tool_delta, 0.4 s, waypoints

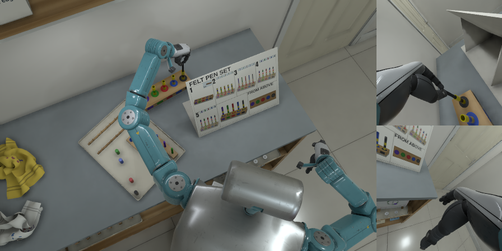R 501 1247 369, 0 100 0, 39 0 92, 96, tips 15 -12 123, 21 106 124, 4 106 125. L -21 1201 790, 3 100 3, -75 5 -66, 0, tips 15 -38 124, 16 -57 125, 7 -45 63. Base. Camera 1384, 0 93 38, 100 0 0

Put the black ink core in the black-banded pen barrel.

L501501533t501493498i501506498m500500500
